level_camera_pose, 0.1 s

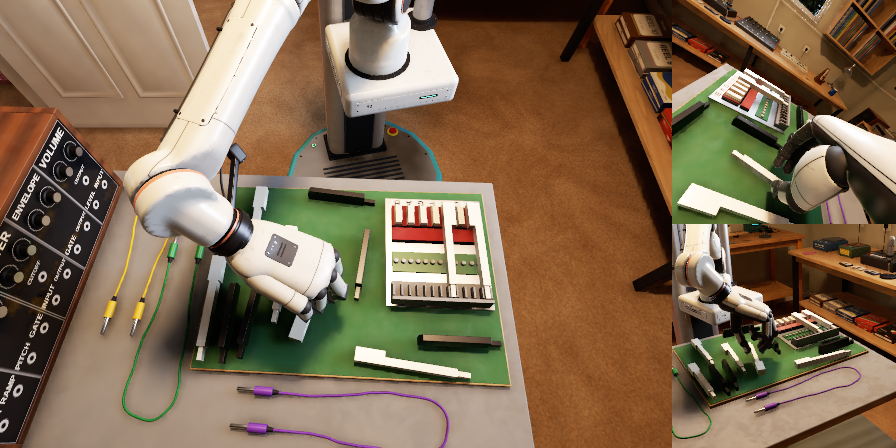R -62 626 225, 2 100 -1, 96 -3 -29, 20, tips 21 46 177, 34 87 178, 9 87 178, -14 57 94, -30 55 84. Camera 1545, -2 88 48, 100 3 0
R485656306502600499596497471020t500500500i500500500m500500500r500500500l500500500

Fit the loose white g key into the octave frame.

R485660306503600498596497471020t500499500
